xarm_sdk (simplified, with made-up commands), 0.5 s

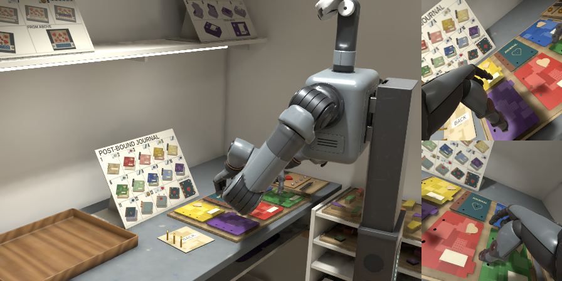R 348 -285 75, 8 26 -96, 94 -34 -1, 46, tips 17 4 124, 27 88 125, 6 44 75, -13 40 67. L 413 -44 105, -20 -7 -98, -93 33 17, 71, tips 17 13 122, 29 -105 124, 6 -44 75, -13 -41 67. Base. Camera -268 1542 806, 42 -87 -27, -90 -44 3
right.set_servo_cartesian([347.7, -285.3, 75.2, -179.4, -15.9, 70.1])
right.set_gripper_position(405)
right.move_thumb(17.0, 3.6, 123.8)
right.move_index(27.3, 87.9, 125.0)
right.move_middle(5.6, 43.9, 75.2)
right.move_ring(-13.1, 40.2, 66.9)
left.set_servo_cartesian([412.7, -44.2, 105.4, 170.4, -7.7, -108.2])
left.set_gripper_position(627)
left.move_thumb(17.1, 13.1, 121.8)
left.move_index(28.9, -104.5, 124.0)
left.move_middle(5.6, -43.9, 75.1)
left.move_ring(-13.1, -40.5, 66.6)
base.move(0.0, 0.0, 0.0)

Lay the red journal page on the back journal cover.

right.set_servo_cartesian([347.4, -285.3, 75.3, -179.4, -15.9, 70.1])
right.move_thumb(17.1, 3.7, 123.8)
right.move_index(28.0, 88.0, 125.0)
right.move_middle(5.6, 43.9, 75.5)
right.move_ring(-13.1, 40.2, 67.2)
left.set_servo_cartesian([375.1, -100.5, 117.9, 177.1, -12.6, -98.1])
left.move_thumb(17.3, 12.6, 121.8)
left.move_index(28.6, -105.2, 124.0)
left.move_ring(-13.5, -40.5, 65.9)
